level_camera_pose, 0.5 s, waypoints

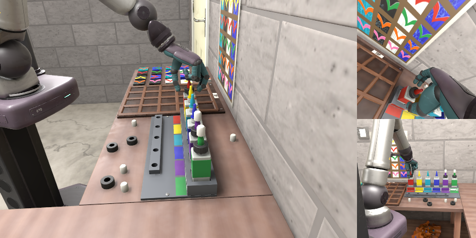R 23 261 694, 3 100 -6, 100 -3 -5, 48, tips 17 13 125, 24 76 125, 7 76 125, -10 41 67, -21 39 60. Base. Camera 370, -2 47 88, 100 4 0
R506565424503600494600497495048t500500500i500500500m500500500r500500500l500500500 B500500500

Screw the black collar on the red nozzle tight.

R507566424502600495600498495044t499504500m500499500
